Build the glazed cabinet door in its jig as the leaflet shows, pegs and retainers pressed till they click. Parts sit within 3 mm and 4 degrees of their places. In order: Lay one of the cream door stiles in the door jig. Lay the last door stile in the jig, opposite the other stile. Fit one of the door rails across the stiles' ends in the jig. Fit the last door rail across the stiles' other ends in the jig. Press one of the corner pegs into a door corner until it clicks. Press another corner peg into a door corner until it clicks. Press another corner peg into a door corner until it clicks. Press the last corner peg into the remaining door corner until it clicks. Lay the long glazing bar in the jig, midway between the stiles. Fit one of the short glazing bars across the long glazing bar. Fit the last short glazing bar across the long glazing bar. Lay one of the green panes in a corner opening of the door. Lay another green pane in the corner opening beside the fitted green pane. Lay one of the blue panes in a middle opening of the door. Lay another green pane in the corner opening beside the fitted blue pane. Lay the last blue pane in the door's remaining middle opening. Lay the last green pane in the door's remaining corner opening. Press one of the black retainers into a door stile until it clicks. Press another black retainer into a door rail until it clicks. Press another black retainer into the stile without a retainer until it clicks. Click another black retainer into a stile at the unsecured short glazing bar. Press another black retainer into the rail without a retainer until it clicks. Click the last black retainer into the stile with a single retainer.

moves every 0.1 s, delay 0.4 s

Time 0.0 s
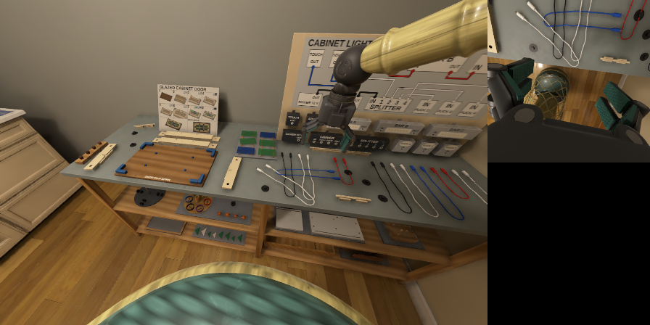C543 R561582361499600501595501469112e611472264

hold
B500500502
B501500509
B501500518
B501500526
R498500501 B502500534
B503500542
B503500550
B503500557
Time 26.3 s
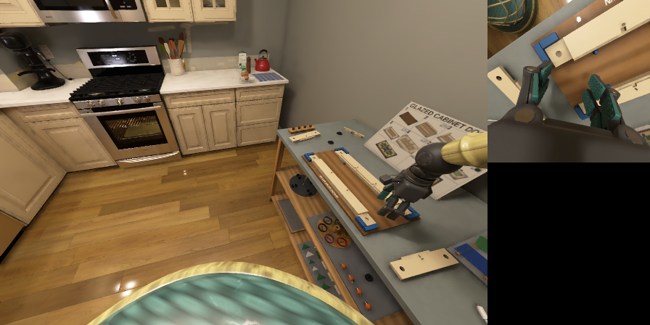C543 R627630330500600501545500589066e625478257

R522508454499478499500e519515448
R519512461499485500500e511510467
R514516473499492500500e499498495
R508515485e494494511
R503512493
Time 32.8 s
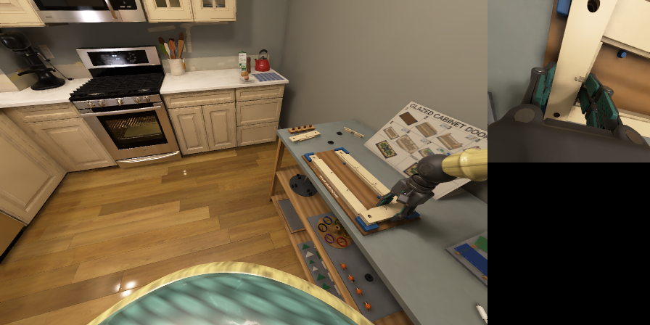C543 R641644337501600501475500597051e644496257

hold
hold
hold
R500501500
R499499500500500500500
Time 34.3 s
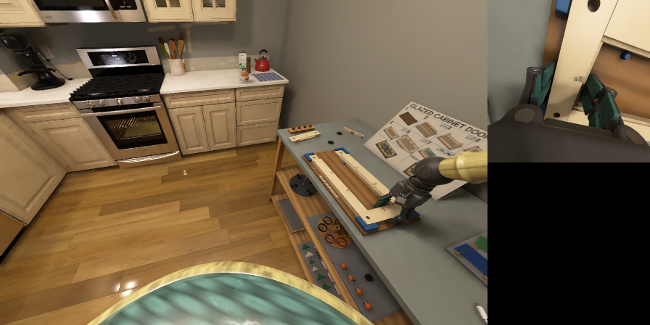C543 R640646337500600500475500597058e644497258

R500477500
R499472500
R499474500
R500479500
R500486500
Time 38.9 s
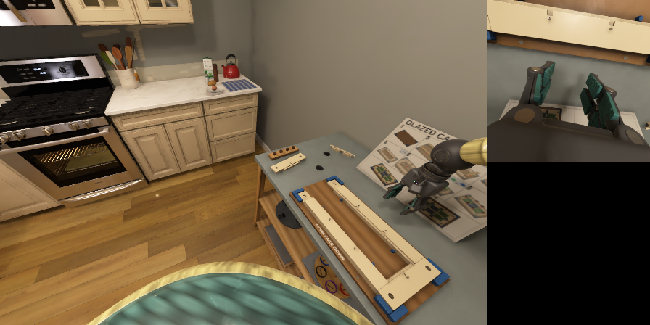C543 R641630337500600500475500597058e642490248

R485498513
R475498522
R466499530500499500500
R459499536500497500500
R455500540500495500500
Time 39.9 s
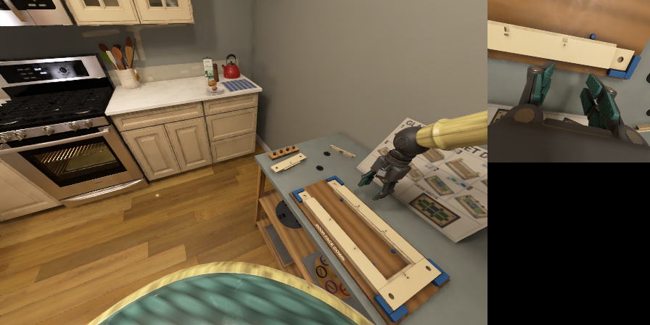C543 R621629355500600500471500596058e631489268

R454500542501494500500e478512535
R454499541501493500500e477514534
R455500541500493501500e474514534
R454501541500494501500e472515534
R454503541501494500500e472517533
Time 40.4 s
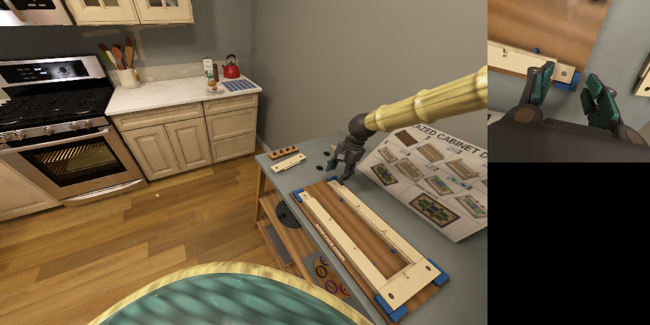C543 R596630377500600500460500592058e618493289

R457507539501495500500
R462510535501497500500
R471515526
R482517516501499500500
R491515508
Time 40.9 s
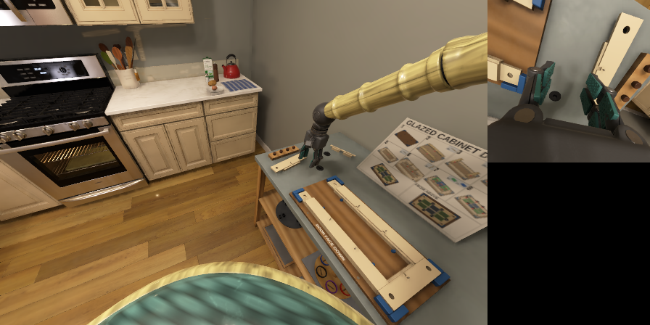C543 R568630401500600500449500586058e600503311

R498510503
hold
R500501500
hold
hold
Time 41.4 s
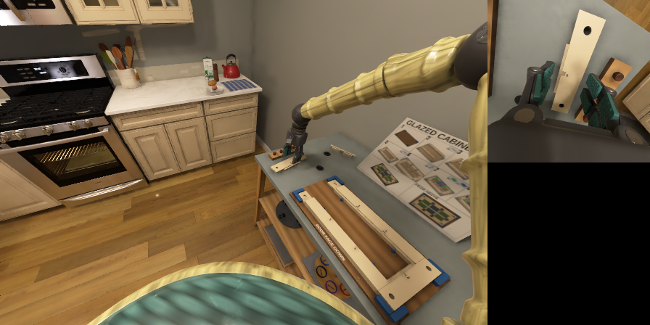C543 R557638411500600500447500585058e592511320

R500507501
R500515503
R500519503500500501500
R500518501
R500514499
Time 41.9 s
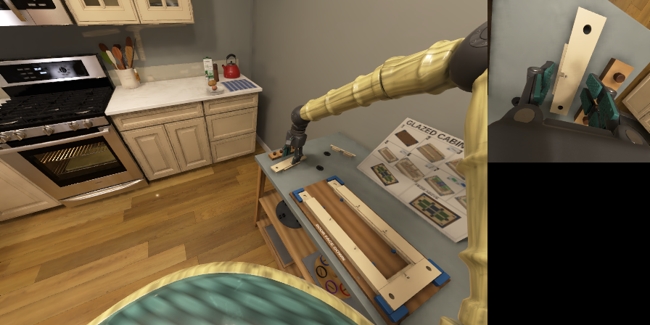C543 R557640412500600500447500585058e592511321

R500508500
R500504500
hold
R500500500
R500499500500500500481
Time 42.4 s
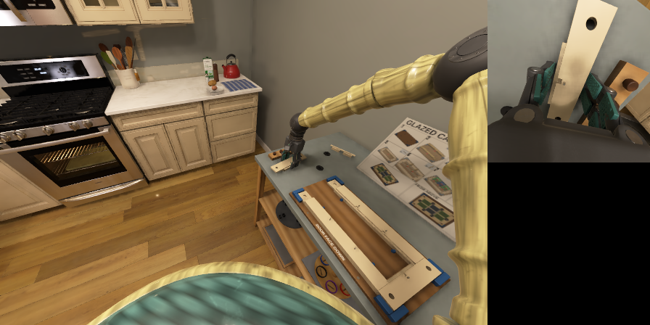C543 R557648412499600500447499585058e592516324

hold
hold
hold
hold
hold
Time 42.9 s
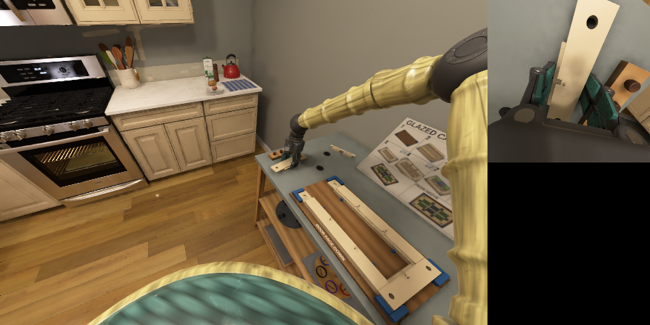C543 R557648412499600500447499585051e592517324

R500492500
R500482499
R503470494
R507463487
R514466473500502500500
R520475461500504500500
R524486454499505500500
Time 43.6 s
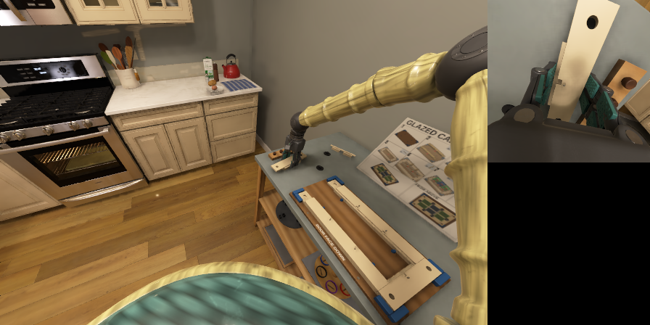C543 R557645412499600500447499585051e593515322

R525493452499505500500
R526498452499505500500e522480468
R525501451499505500500
R525505452499506500500
R523509456499505500500
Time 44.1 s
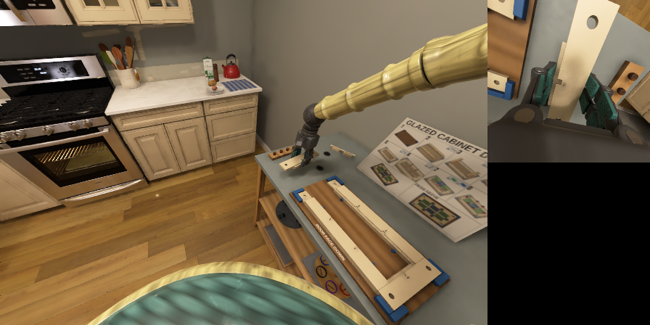C543 R567630394499600501452498588051e602496304

R518514466499503500500
R512517477
R506515488
R502511495
R500505499
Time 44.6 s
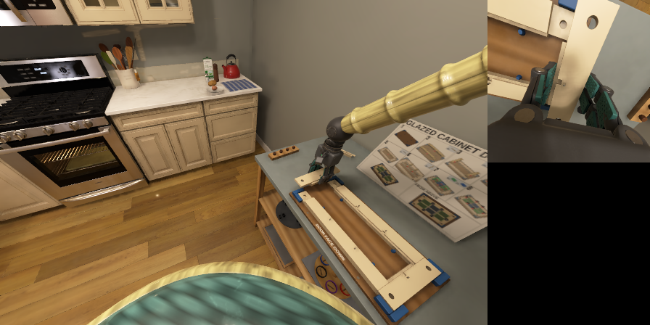C543 R580633369499600501460498592051e611489291

hold
hold
hold
hold
hold
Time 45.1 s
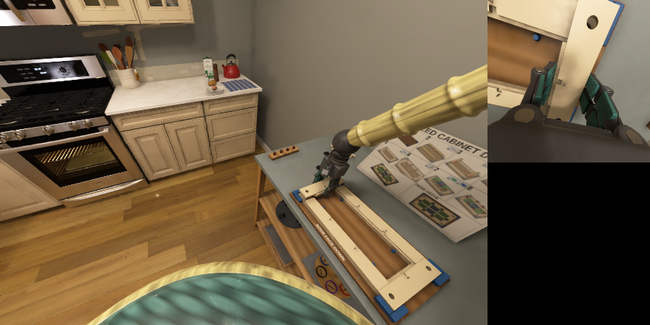C543 R583639365499600501460499592051e611490292

R499498500
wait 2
R500500500
hold
R500501500
R500502500
R500504500
R500505500
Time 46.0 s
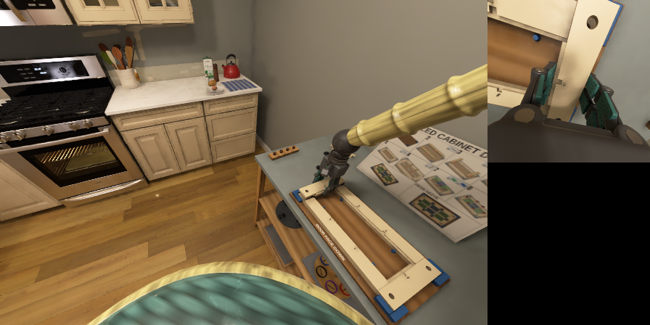C543 R582639365499600501460499592051e611490291

R500505500
R499505500
R499505500
R500505500
R500504500
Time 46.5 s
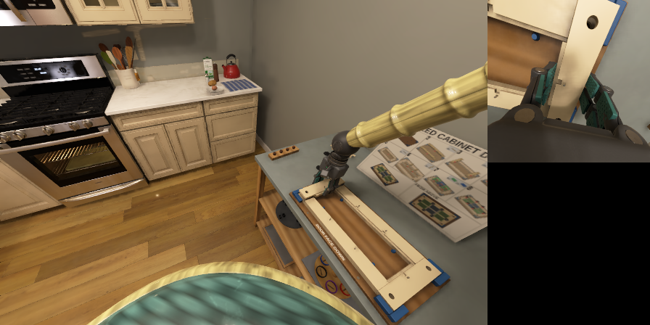C543 R583641365499600501460499592051e611491293

R500504499
R500505499
R499505500
R499503500
R500501500
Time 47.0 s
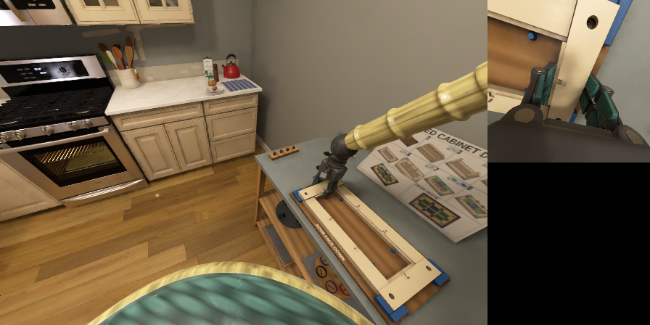C543 R583644365499600501460499592051e611492294

hold
hold
R500501500500500500510
R500501500500500500507
hold
hold
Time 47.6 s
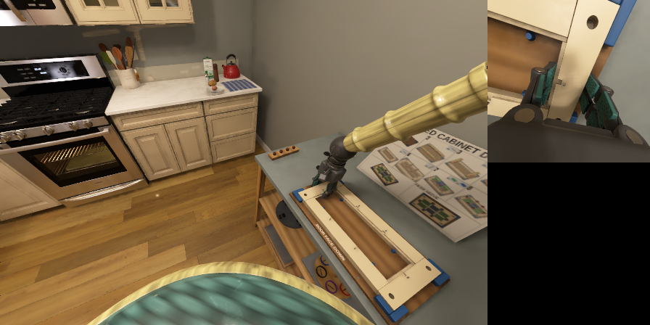C543 R583646365499600501461499592051e610493296

R499496500
R499489500
R498479504
R496470511
R492471524
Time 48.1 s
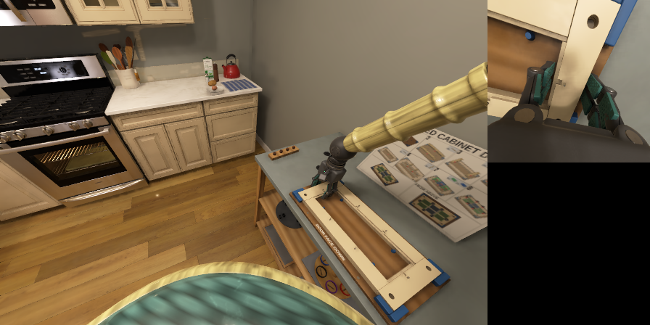C543 R583645365499600501461499592058e610493296

R488479537
R485487547
R484494549
R484497549500500500471
R483499550
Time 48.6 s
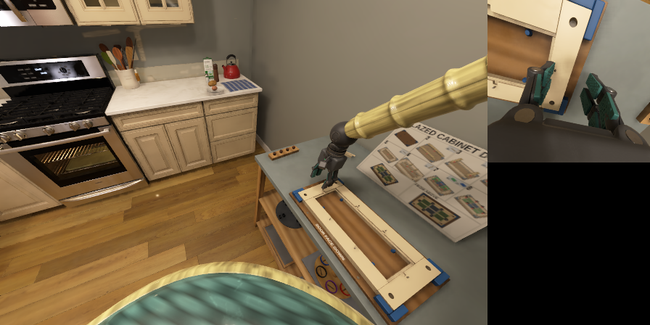C543 R579632375499600501460499592058e609490294

R483500551
R483501550
R483501549
R484501549
R484502549
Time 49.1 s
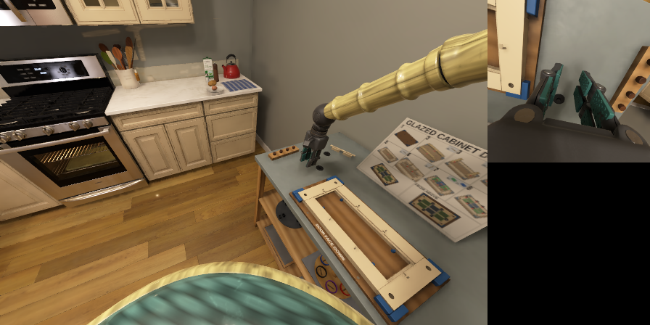C543 R571630401499600499461500592030e601501310

R485504547
R487507541502500499500
R490509531
R493509520
R496508510501500500500
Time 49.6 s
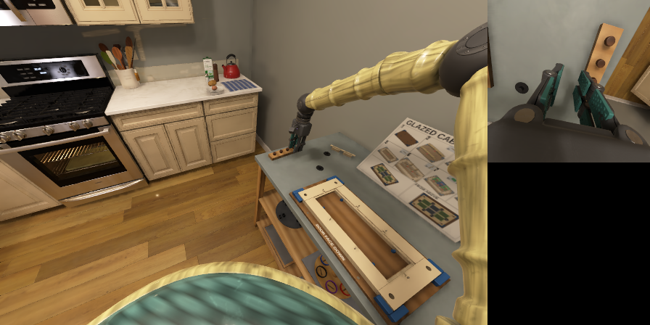C543 R562631428499600499461500592029e589517325

R499506504
hold
R500500500
hold
hold
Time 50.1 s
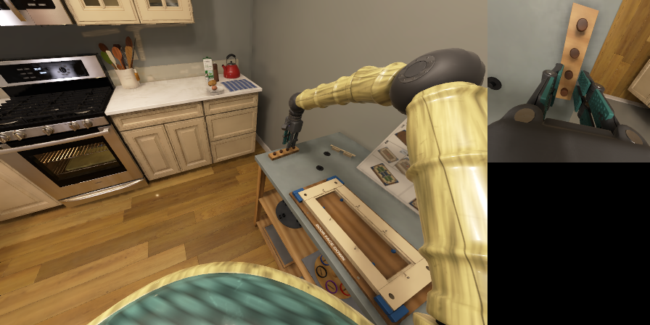C543 R559636438499600500461500592029e584526332

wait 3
R500500499
hold
hold
R500499500
R500500500
R500505500
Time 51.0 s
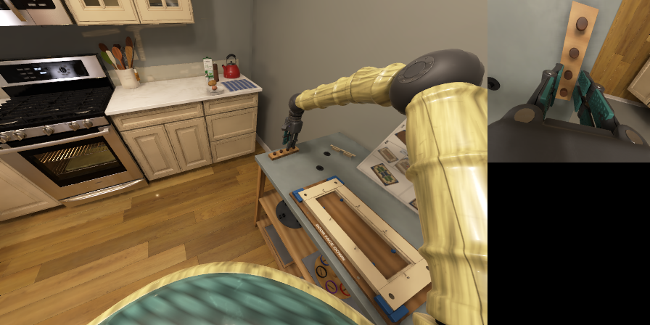C543 R559636438499600501461499592029e584526332

R500511500
R500514500
R500513500e503509503
R500510500
R500507500
R500504500
hold
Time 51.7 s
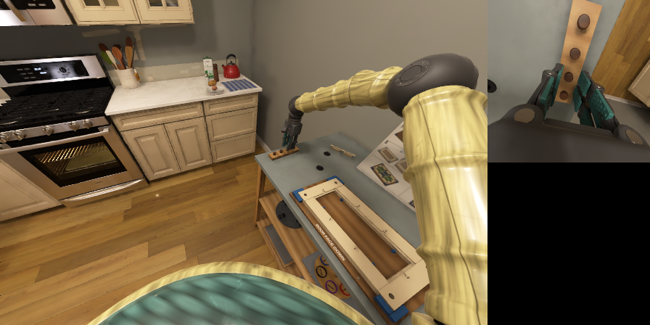C543 R559640438499600500461499592029e584529333

hold
R500499499500500500470
hold
hold
hold
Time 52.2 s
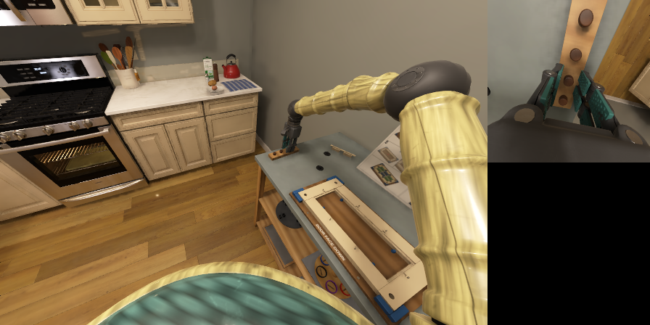C543 R559643438499600501461499592029e584531333

hold
hold
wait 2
R500492500
R500483499
R504471494
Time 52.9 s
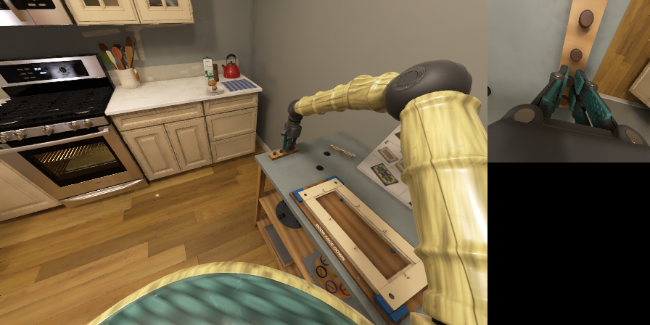C543 R559643438499600501461499592013e585530333

R509465486
R518468474
R525476463
R529486457
R530493455
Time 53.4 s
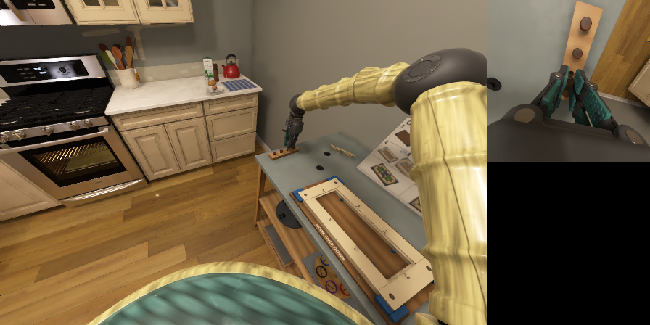C543 R561632435500600501461499592013e587522329

R531497454
R531499454e531480468
R531500454
R531500454
R530501455
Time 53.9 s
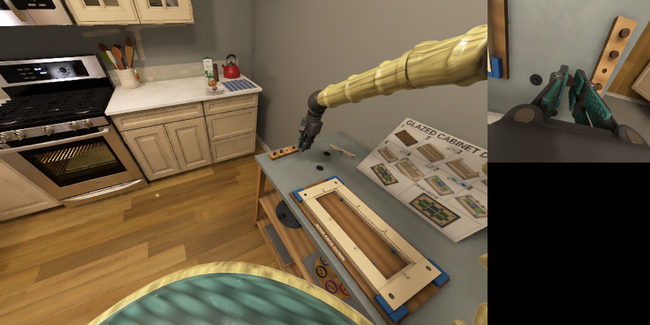C543 R574625415500600502461498592013e598507316

R530503455
R529508456
R527512460
R520517470
R513519481
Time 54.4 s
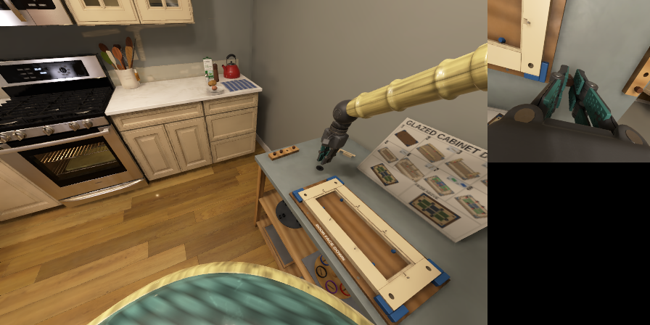C543 R593626388499600501461498592013e616496294

R506517490
R502511496
R500505499
hold
hold
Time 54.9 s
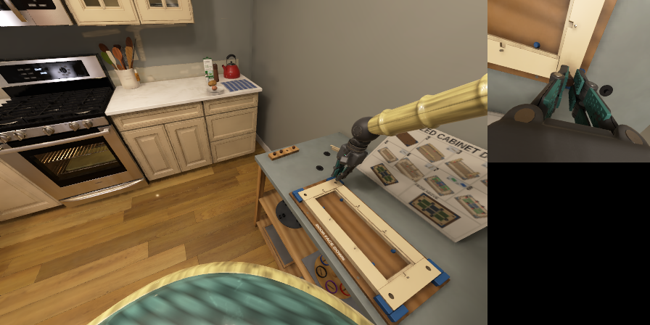C543 R602634374499600501461499592013e623495287

hold
hold
hold
R499499500
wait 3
Re496498502
Re484491506
Re474486509
Re470485510
